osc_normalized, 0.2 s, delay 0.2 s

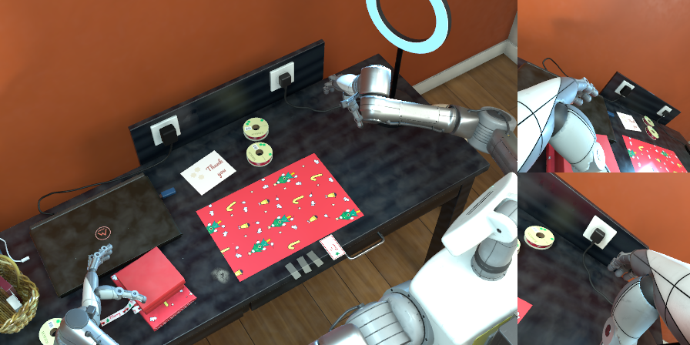R 739 -146 148, 0 0 -100, 100 -5 0, 104, tips 7 -26 126, 25 128 124, 6 128 125, -11 129 121. L 578 597 161, 11 -94 -33, -99 -12 1, 104, tips 6 31 122, 25 -133 121, 7 -133 122, -11 -133 118. Camera -292 665 1639, 52 -27 -81, -51 -86 -4

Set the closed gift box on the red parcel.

done
